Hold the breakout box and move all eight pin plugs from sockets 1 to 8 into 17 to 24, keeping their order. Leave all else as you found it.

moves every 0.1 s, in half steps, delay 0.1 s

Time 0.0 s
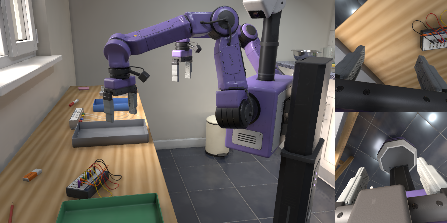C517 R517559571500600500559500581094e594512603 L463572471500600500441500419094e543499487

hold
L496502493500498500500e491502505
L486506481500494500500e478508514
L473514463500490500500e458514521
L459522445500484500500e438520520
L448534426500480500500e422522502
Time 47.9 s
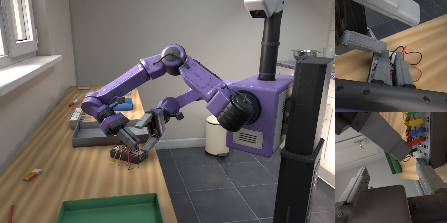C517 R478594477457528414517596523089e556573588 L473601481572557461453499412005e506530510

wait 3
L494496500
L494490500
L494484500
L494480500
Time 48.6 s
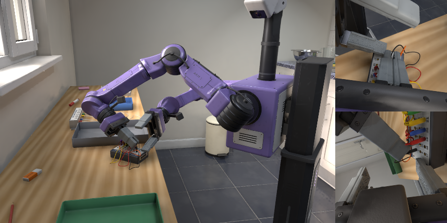C517 R478594477457528414517596523089e556572588 L473600481572558461453499412005e506530510

L500484506
L503492513
L509500522
L510504526
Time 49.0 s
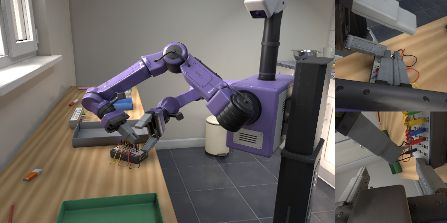C517 R478594477457528414517596523089e556573588 L473597482572558461453499412005e507528509

L507506523e512502513
L503506516e508504512
L499510508
L497512503
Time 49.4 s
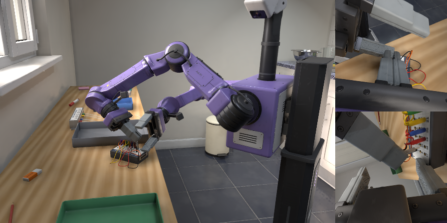C517 R478594477457528414517596523089e556573588 L475597486572558461453499412005e509528511

L497516500
L496518498501500499500
hold
hold
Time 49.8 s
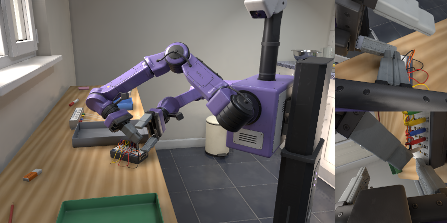C517 R478594477457528414517596523089e556573588 L475599486572558461453499412005e509529512

hold
hold
L494512500
L494518500
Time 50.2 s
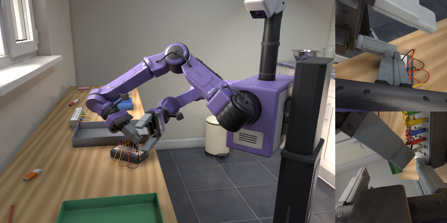C517 R478594477457528414517596523089e556573588 L475599486572558462453500412005e509529512

L494524500
L496526498
L496522498
hold
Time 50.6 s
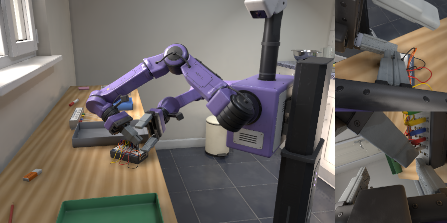C517 R478594477457528414516596523090e556573588 L475601486572557461453500412005e508530512

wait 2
L496512498
L496506498500498500510
L496504498
hold
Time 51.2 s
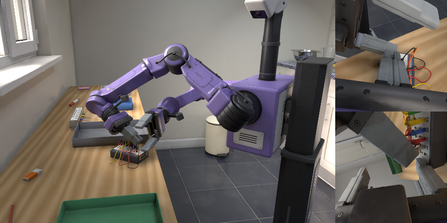C517 R478594477457528414516596523089e556573588 L475601486572557461453500412006e508530512

hold
L494498500
L493490501
L493478498
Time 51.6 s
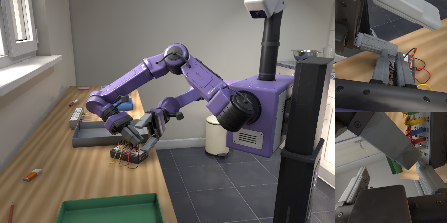C517 R478594477457528414517596523089e556573588 L476601486573557462454499411015e508530512

L492472491
L493474480
L491482468
L490492461
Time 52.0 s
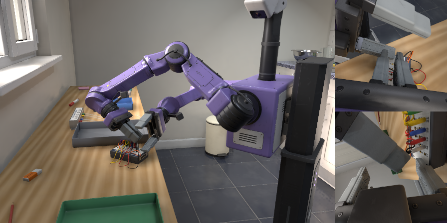C517 R478594477457528414517596523089e556573588 L475597485572557462454499411015e509528511

L492508467
L496522477e494508502
L498532489e497514508
L498532494
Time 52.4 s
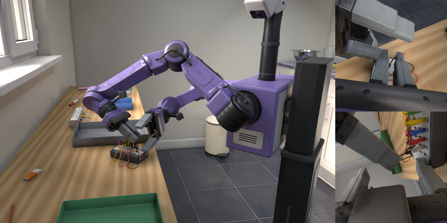C517 R478594477457528414517596523089e556573588 L475596480573557462454500411015e508527509

L499528496
L499520496
L497514497
L496508498
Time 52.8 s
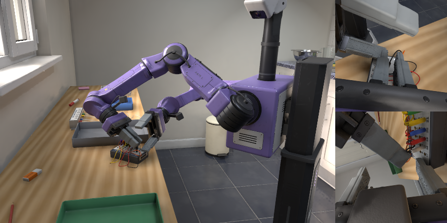C517 R478594477457528414517596523089e556573588 L475600480573557462454500411015e508529510

hold
L496504498500500500485
hold
hold
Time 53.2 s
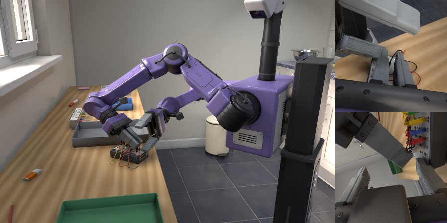C517 R478594477457528414517596523089e556573588 L475601479572557462454499411010e507529510

hold
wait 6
L496496498
L496490498
L496482498
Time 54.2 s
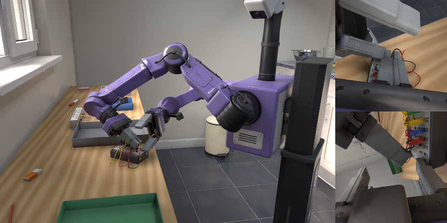C517 R478594477457528414517596523089e556573588 L475601479572558462454499411004e508529510

L496480498
L500486506
L503494513501500499500
L509500522
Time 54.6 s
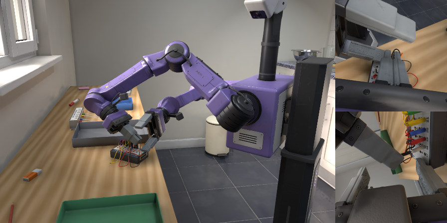C517 R478594477457528414517596523089e556573588 L476597480572557462454499411004e509528510

L510502526
L507506523
L505508517
L499510508
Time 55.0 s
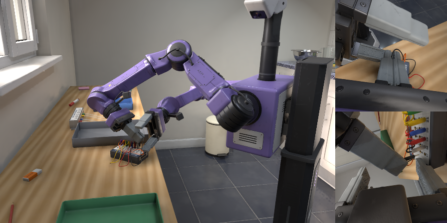C517 R478594477457528414517596523089e556573588 L478597484572558462453500412004e511527511

L497512503
L497516500
L496518498
hold
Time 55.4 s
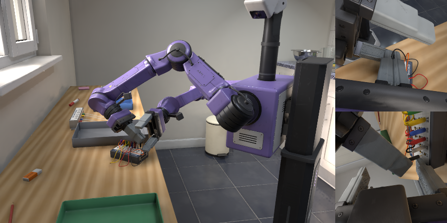C517 R478594477457528414517596523089e556573588 L478598485572558462454500411004e511527512

hold
hold
hold
L496512498
L496518498
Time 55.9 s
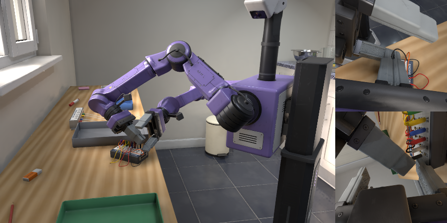C517 R478594477457528414517596523089e556573588 L478599485572558462454500411004e511527512

L496524498
L496526498
hold
hold
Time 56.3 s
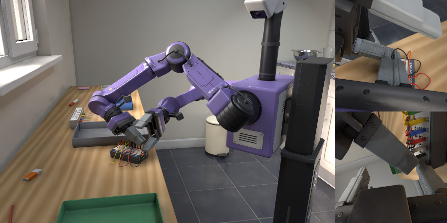C517 R478594477457528414516596523090e556573588 L478601485573557462453500412004e510528512

hold
L496510498
L496504498501500501510
hold
L495502497
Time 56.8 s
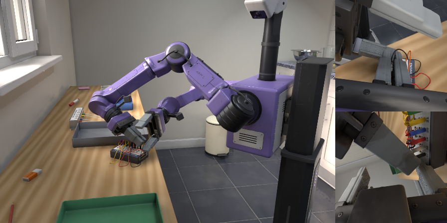C517 R478594477457528414516596523089e556573588 L478601485573557462453500412015e510528512

hold
L493500498
L494490500e504498504
R497528497 L493478501500500500508
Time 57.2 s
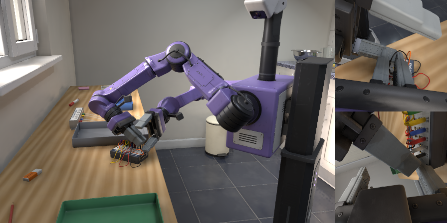C517 R478594477457528414517596523089e556573588 L478601485572558462453500412014e510528512

R497518497 L492470499
R497508497 L487470498
R499498499 L486474496
R501488501 L486480496
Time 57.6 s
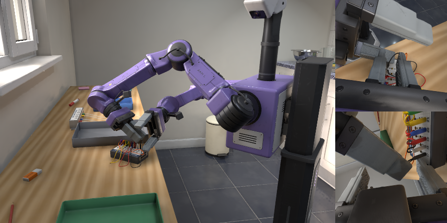C517 R478594477458529414518595524092e555572588 L477596485572558462453500412022e512526512

R510476520 L489482499
R520462541 L492484499501500501518
R532448563 L498486494508500515500
R538438576 L504490489514500528528e540454488
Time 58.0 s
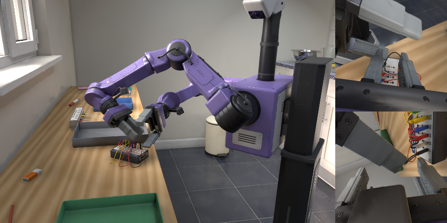C517 R479590481458531415520595525094e556568590 L475593484572558462453500412041e511525511

R538434576 L508492485522500540500e558430472
R536436567 L510494484524500545518e569424463
R532448557 L510496484525500547500
R527464551 L510502484525500550518
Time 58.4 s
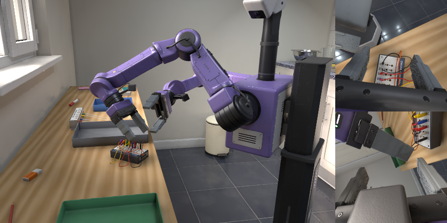C517 R485580492458531415520595525094e561561602 L476592482558575470454500411077e519517507

R523476547e527486543 L510504484525500550500
R519484539 L508508485525500550500
R513490526 L507510483524500548500
R506496513 L505516485523500547500
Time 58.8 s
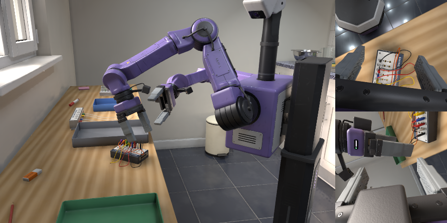C517 R489576500458531415520595525094e566558610 L478593480536592482454500411094e532508504

L505536488516500534500
L502558493
L501574499e475510508
L500578500e462516512
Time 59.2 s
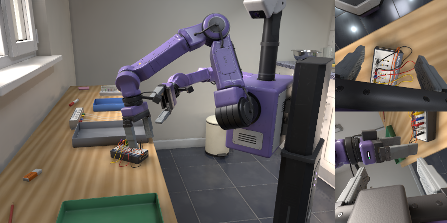C517 R489576500459531414520595525094e567558611 L479598478519598490454500411094e540504501

L500568500e465516512
L500552500
L501534499
L500522500500500500466
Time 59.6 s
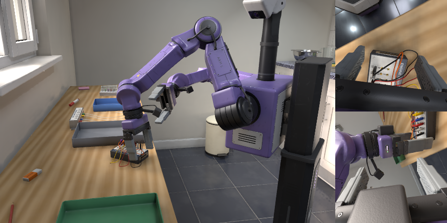C517 R489576501459531414520595525094e567558611 L478609478519598490454500411094e534506503

hold
hold
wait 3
R500500500 L499502496501492501500
L495502491501480501500
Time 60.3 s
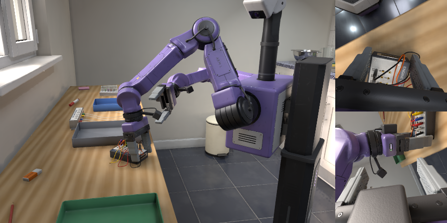C517 R489576500459531414520595525094e567558611 L478611478519598490454500411070e533507503

L490502482500466500500
L486502475500452500500
L481502469500440500500
L475502466500430500500
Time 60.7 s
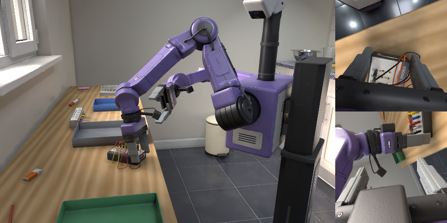C517 R489576501459531414520595525094e567558611 L477611476520598493467500406070e530507502

L468502464500426500500e454514484
L464502462499424501500
L458502462499422501500
L454502460499422501500
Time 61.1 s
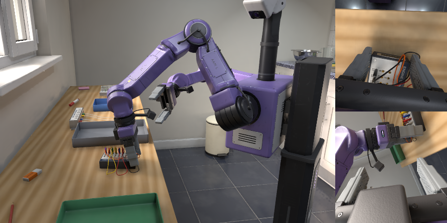C517 R489576501459531414520595525094e567558611 L473611470521598501505500400070e524509499

L450502459499422501500
L447502459499422501500
L445502456499422501500e452520470
L440502454499422501500e452522470
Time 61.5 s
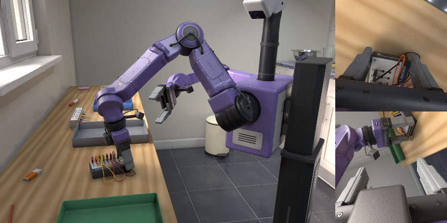C517 R489576500459531414520595525094e567558611 L465611464519598510546500411070e516511494

L438502451499422501500e452524467
L435502448499424501500e454526463
L437502449499428501500e460524464
L441502451499434501500e464524465
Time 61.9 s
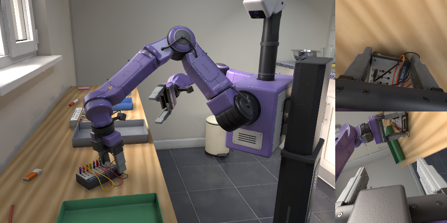C517 R489576501459531414520595525094e567558611 L456611457513598517579500438070e509515489

L450502459499446501500e469520471
L461502468499458501500e476518479
L476502479499474501500
L487502488500486500524
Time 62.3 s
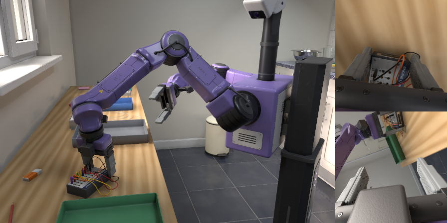C517 R489576500459531414520595525094e567558611 L448611450507598520594500466070e504518483

hold
hold
hold
L501496501
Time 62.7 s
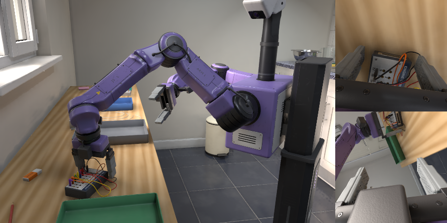C517 R489576500459531414520595525094e567558611 L446611449506598520596500472094e502519482

L501480501
L501460501
L500432500
L500412500
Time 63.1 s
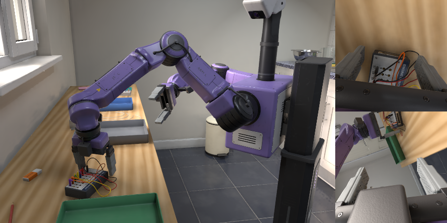C517 R489576500459531414520595525094e567558611 L446608449506598520596500472094e503518482

L500402500e533470501
L500404500e531474502
L500422500
L501442501
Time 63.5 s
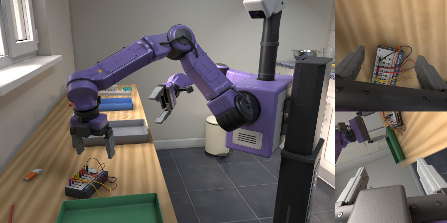C517 R489576500459531414520595525094e567558611 L446593449506598520596500472094e508513482

L503466500
hold
L500494500
hold
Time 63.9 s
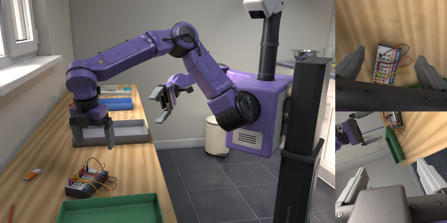C517 R489576500459531414520595525094e567558611 L446587449506598520596500472094e511511482

hold
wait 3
L504498502
hold
L504496502
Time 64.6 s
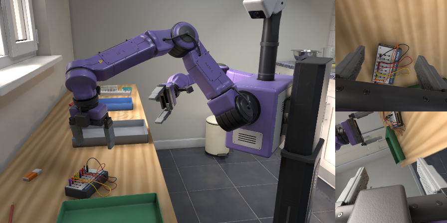C517 R489576500459531414520595525094e567558611 L446587449506598520596500472094e511511482

hold
L501498501
hold
hold
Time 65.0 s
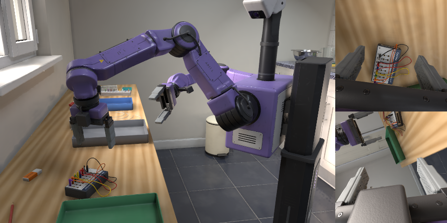C517 R489576500459531414520595525094e567558611 L447586449506598520596500472094e511511482

hold
hold
hold
hold
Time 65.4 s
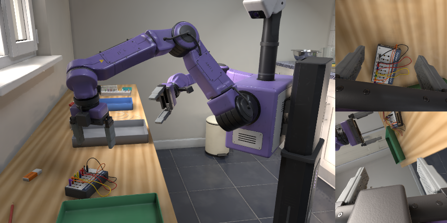C517 R489576500459531414520595525094e567558611 L447586449506598520596500472094e511511482

hold
hold
hold
hold
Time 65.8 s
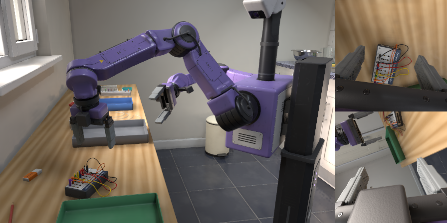C517 R489576500459531414520595525094e567558611 L447586449506598520596500472094e511511482

done
